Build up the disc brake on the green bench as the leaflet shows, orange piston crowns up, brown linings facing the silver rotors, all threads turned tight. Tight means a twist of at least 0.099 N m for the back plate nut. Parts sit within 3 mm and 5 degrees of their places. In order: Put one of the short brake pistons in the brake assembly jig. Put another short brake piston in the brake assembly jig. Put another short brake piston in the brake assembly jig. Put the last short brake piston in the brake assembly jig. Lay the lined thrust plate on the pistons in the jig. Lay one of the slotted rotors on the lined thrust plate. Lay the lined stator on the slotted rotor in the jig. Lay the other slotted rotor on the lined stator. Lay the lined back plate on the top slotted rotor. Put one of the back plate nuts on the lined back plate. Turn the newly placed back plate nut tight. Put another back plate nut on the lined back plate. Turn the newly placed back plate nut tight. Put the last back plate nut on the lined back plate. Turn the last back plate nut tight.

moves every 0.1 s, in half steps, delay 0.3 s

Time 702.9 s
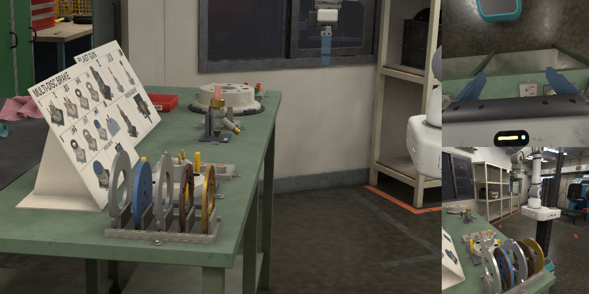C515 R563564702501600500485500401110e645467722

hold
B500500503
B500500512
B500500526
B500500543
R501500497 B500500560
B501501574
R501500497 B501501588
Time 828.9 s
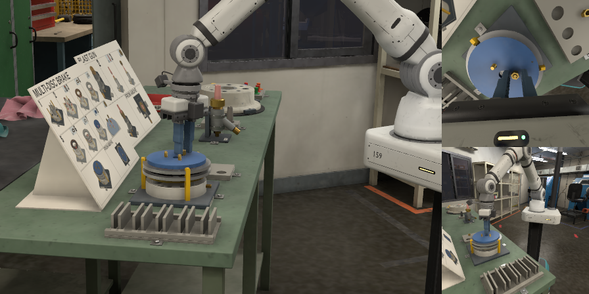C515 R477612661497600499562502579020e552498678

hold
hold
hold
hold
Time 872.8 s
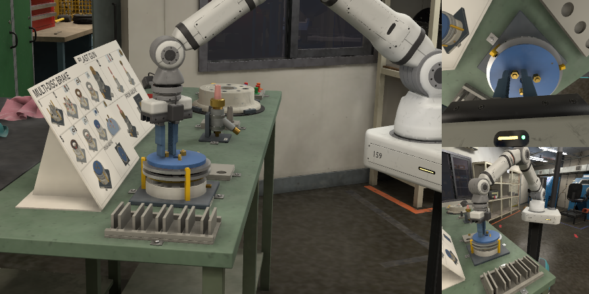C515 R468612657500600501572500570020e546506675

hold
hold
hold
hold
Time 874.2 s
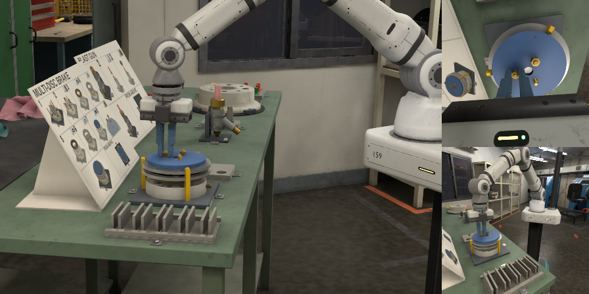C515 R467612656499600501596501473012e546506675

R503500501497620499500
R504500500498620501500
R504500500498618501500
R504500500497618499500
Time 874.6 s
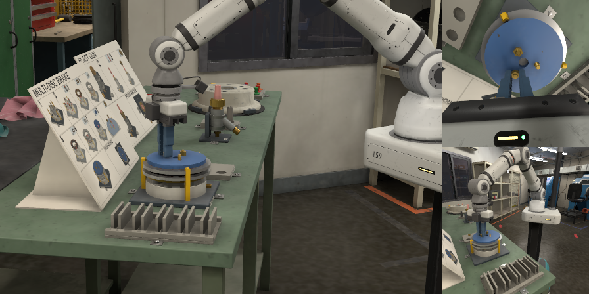C515 R467612656499600501545501411012e546507675

R504500500497618499500
R504500500497620499500
R504500498498618501500
R504500498498618501500
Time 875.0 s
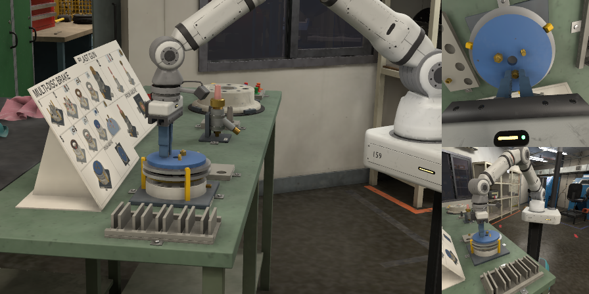C515 R467612657499600501464501407012e546507675

R504500498496618502500
R504500498496618502500
R504500498496614502500
R504500498498604501500
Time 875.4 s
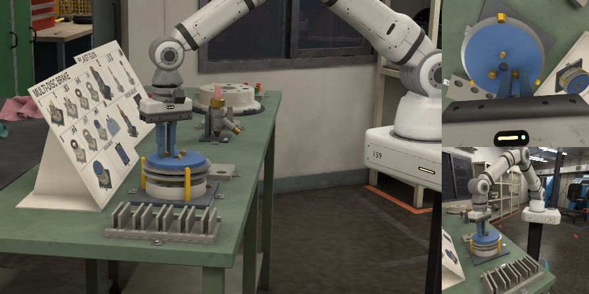C515 R467613657500600501407500464012e546507675

R504500498498574501500
R502500499498544501500
R502500499498528501500
R502500499500524500500
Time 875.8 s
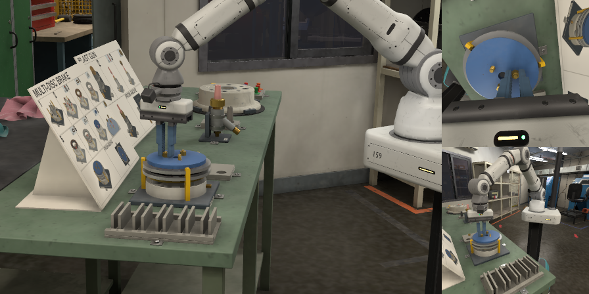C515 R468613657500600501408499538012e546507675

R502500499500524500500
R502500499500524500500
R502500499500520500500
R502500499500512500500
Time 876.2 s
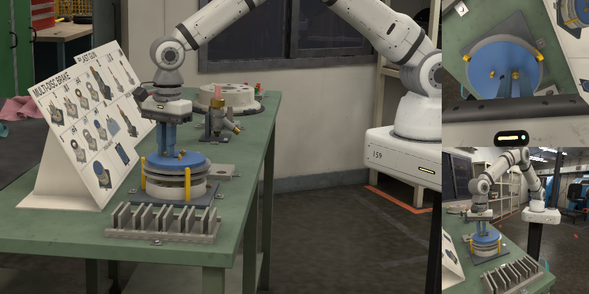C515 R468613657500600501417499556012e546506675

R502500499500508500500
R502500499500508500500
R502500499500510500500
R500500500500498500500
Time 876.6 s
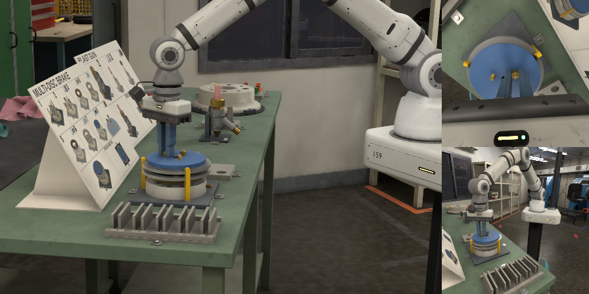C515 R468613657500600501424499565012e546507675

hold
hold
hold
hold
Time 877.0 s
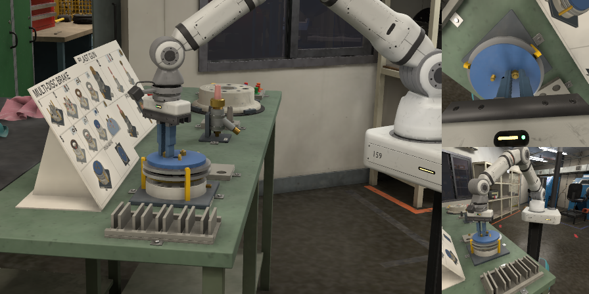C515 R468613657500600501426499567012e546507675

R500500500500498500518
hold
hold
hold
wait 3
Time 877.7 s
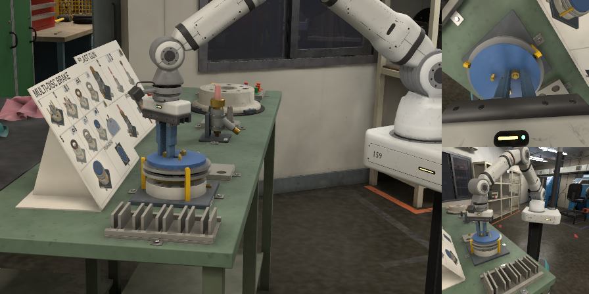C515 R468613657500600501425500566022e546507675

hold
R500492500
R502486499
R502478499
R501474502500496500500
R499476512500486500500
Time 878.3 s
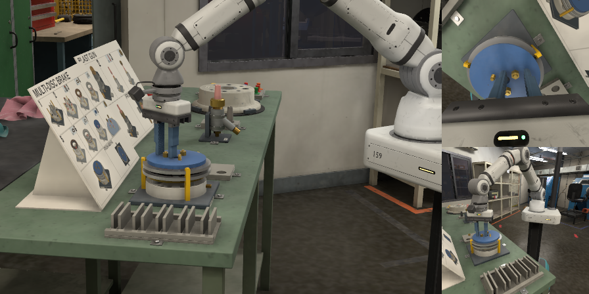C515 R468612657500600501425500566030e546507675

R500484522500470500500
R503498543500446500500
R501512562500424500500
R501524580500406500500
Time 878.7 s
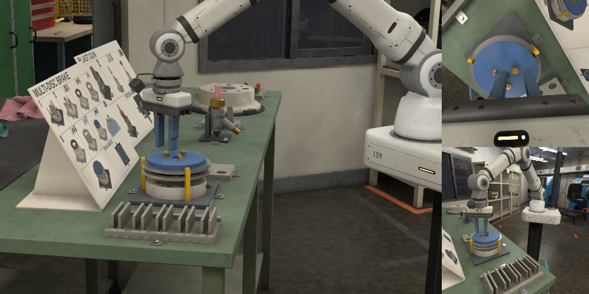C515 R468608657500600501422499563030e548504676

R502530590502394499500
R502532595502388499500
R502532595502386499500
R501534593502386499500
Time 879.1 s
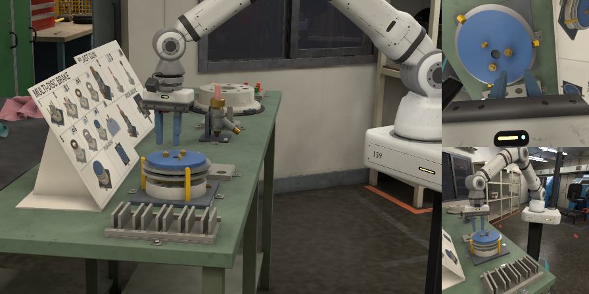C515 R468609669500600500402500519030e547503681

R501534593502386499500
R501532593502386499500
R502530590502392499500
R504524572502414499500
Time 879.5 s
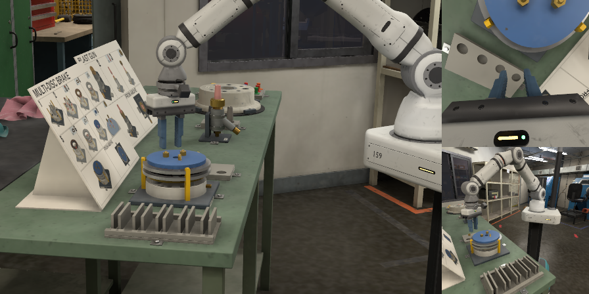C515 R468616688500600500418500443030e545505691

R501516548500440500500
R500508522501468502500
hold
R500500500
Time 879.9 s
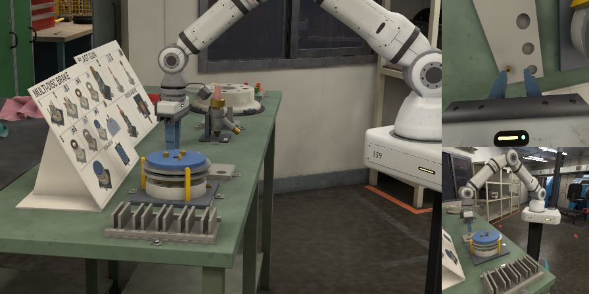C515 R469622706500600500476500403030e543508700

hold
hold
R500506500
R500514500499498498500
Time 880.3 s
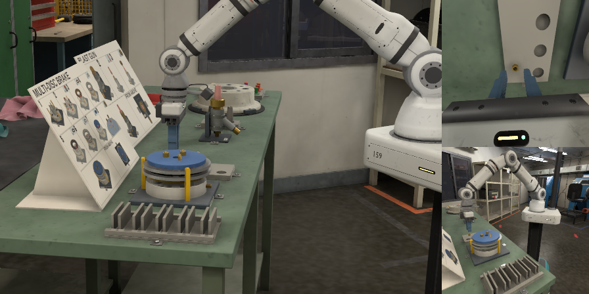C515 R469624708499600500490500400030e543508701

R500526500
R498534501500498500500
R500532500502498499500
R500522500
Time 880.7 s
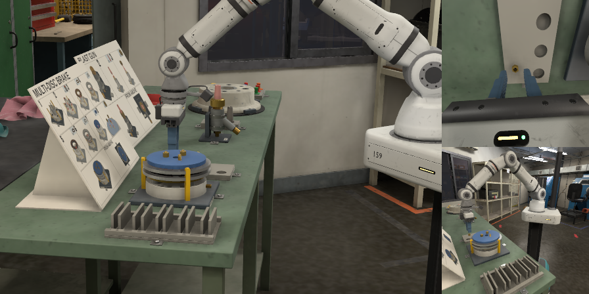C515 R469625708500600500491500400030e542509701

R500510500500498500500
hold
hold
R500500500500500500470
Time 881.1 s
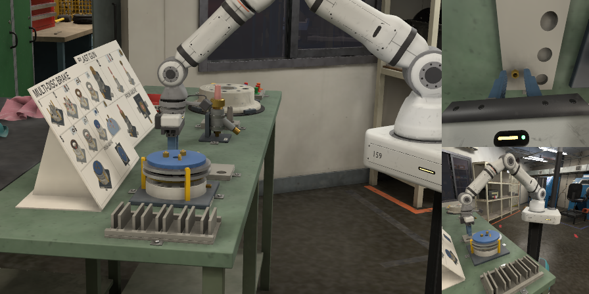C515 R468631708501600500492501400030e540513702

hold
hold
hold
hold
hold
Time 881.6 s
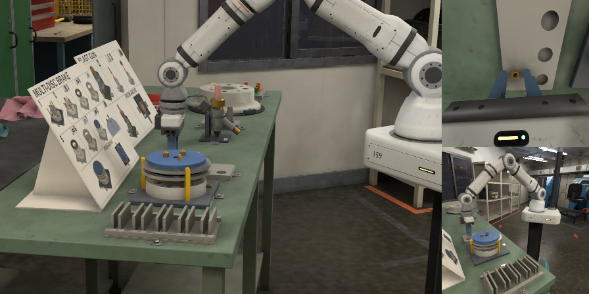C515 R468631708500600500493500400027e540513702

hold
hold
R500494500
R501486497500496500500
R503472483500480500500
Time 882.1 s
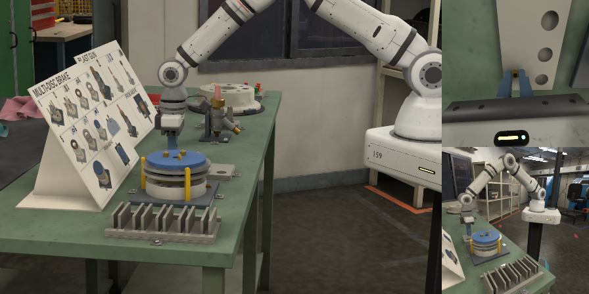C515 R468631708500600500493500400012e540513702

R506460462500460500500
R509446436500430500500
R511438414500404500500
R513436404502392499500
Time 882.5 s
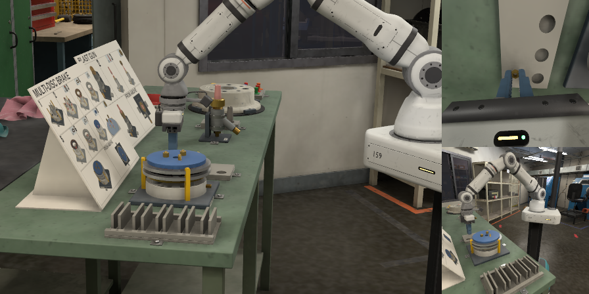C515 R469627706500600500502500400012e541511701

R514440402502390499500
R511446401500390500500
R511456401499390498500
R513468400499390498500
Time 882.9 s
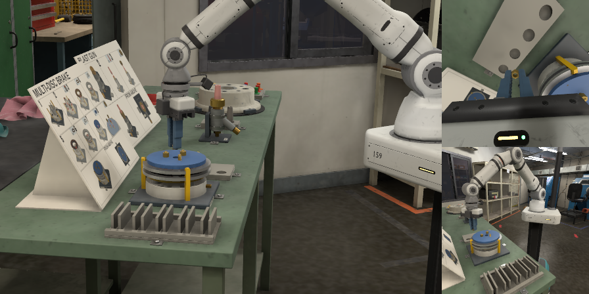C515 R471615689500600501563501422012e546504692

R513476400500392500500
R513482400500392500500
R514484406500396500500
R510490426500418500500
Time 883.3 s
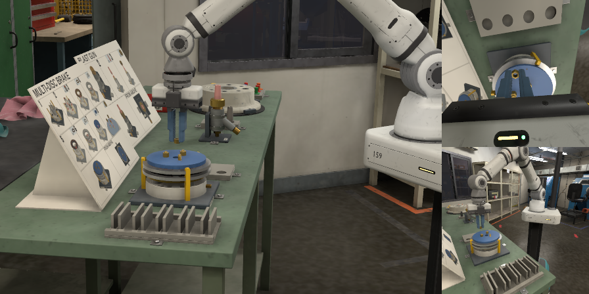C515 R473607669500600500599500489012e551499683

R507492450500446500500
R504496476500472500500
R501498493
R500500500
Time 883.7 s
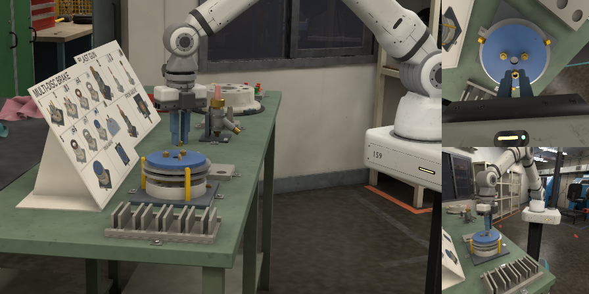C515 R476604652500600501586500551012e553499674

hold
hold
R501502502
R499504503
R499508503
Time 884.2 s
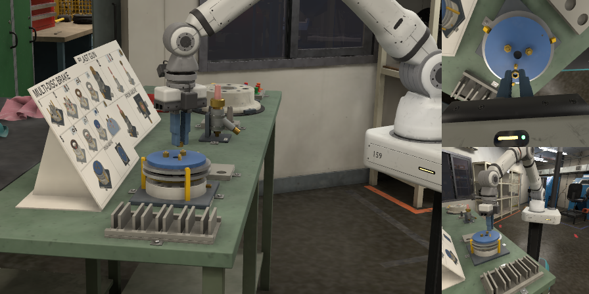C515 R476604650500600500582500558012e553499672

R499510503
R501512502
R500510500
R500510500
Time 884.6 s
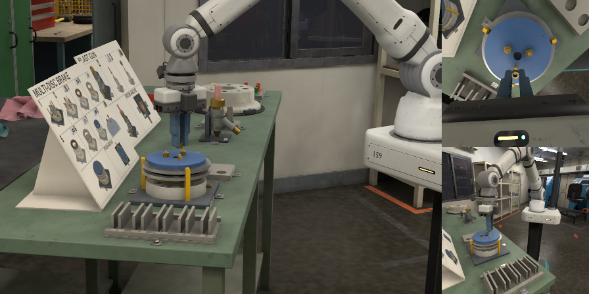C515 R476605650500600500582500557012e553499673

R500510500
R500512500
R500512500
R500510500
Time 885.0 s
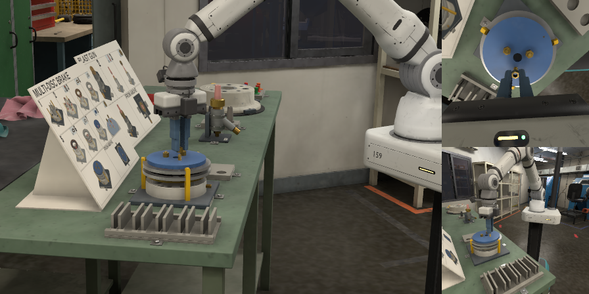C515 R476608650500600500582500557012e552500672

R500510500
R501510502
R500510500
R500504500
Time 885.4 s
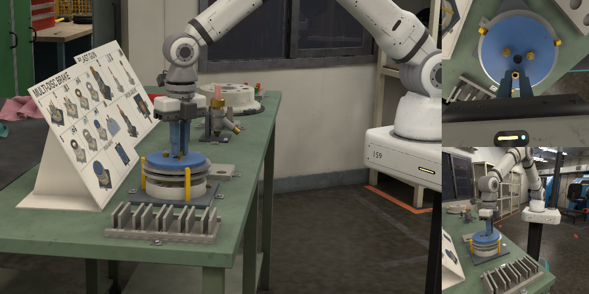C515 R476610650500600500582500557012e551501672

hold
hold
R500504500500548500500
R500504500498598501500
R500504500498624501500
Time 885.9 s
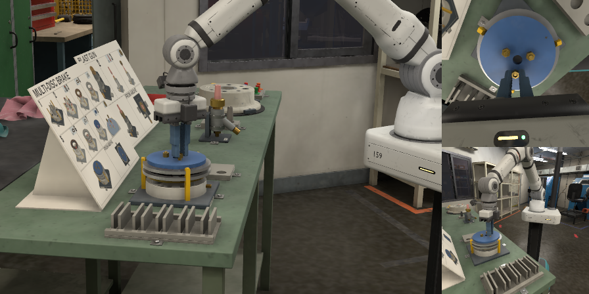C515 R476611650500600500582500557012e551502672

R500504500498626501500
R500504500498626501500
R500504500498626501500
R500504500498628501500
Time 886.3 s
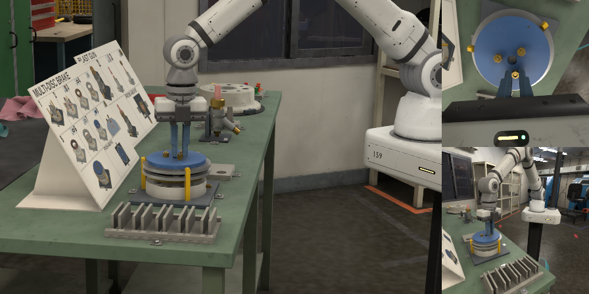C515 R476611650500600500600500508012e551501672

R500504500498628501500
R500504500498626501500
R500504500497626499500
R500504500497626499500
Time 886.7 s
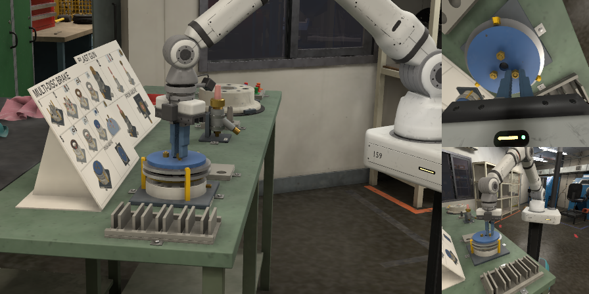C515 R476611650499600501569501428012e551502672

R500504500498628501500
R500504500498628501500
R500504500498626501500
R500504500498626501500
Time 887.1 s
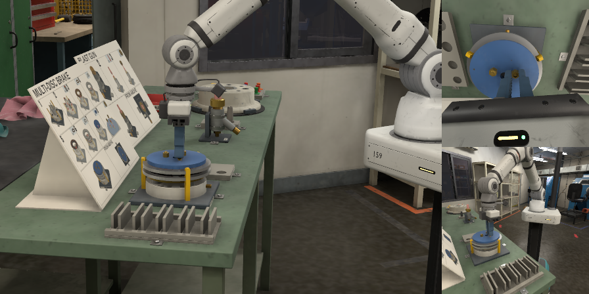C515 R475611650500600501488501401012e551502672

R500504500498626501500
R500504500496628502500
R500504500496628502500
R500504500498628501500
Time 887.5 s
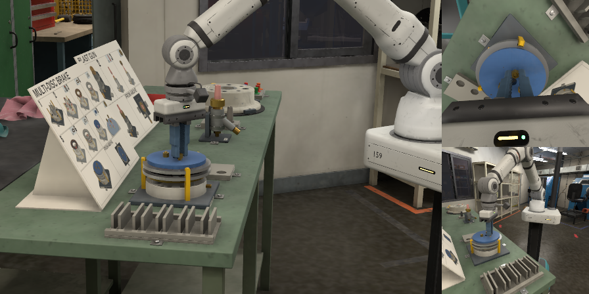C515 R476611650500600501416501446012e551502672

R500504500498626501500
R500502500498620501500
R500502500498608501510
R500502500500570500508
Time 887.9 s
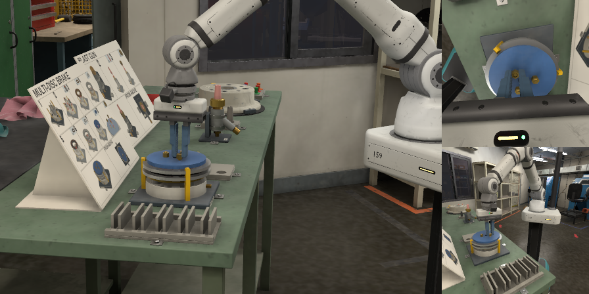C515 R476611650500600500405500532012e551502672

hold
hold
hold
R500500500
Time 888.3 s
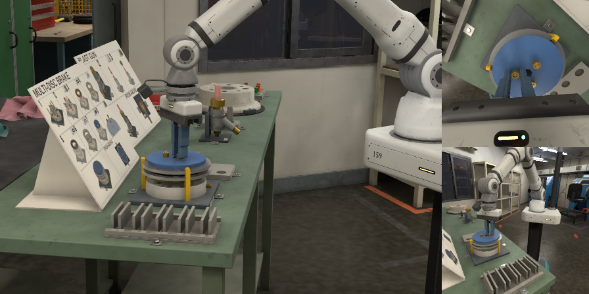C515 R476611650500600500449500586021e551502672

hold
hold
hold
hold
hold
